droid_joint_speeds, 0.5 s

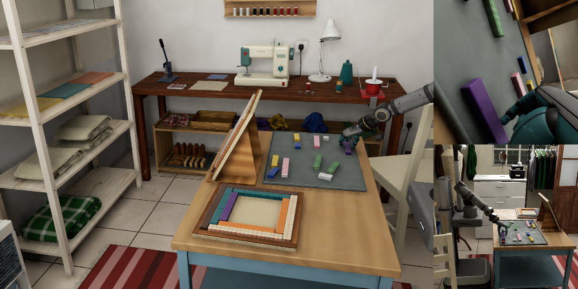R joints 110 49 59 109 -59 11 -28, 337 -408 22, 3 -41 -91, 100 1 3, 17, tips 13 18 104, 13 60 105, 5 36 62. Torso joints 469. Base. Camera 539 1178 702, 21 -89 -40, -98 -21 -3

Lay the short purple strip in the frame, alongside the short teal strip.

[0.00, 0.00, 0.00, 0.00, 0.00, 0.00, 0.00, 0.88, 0.000, 0.009, 0.000, 0.000, -0.010, 0.000, 0.000, 0.000, 0.000, 0.000, 0.000, 0.000, 0.000]
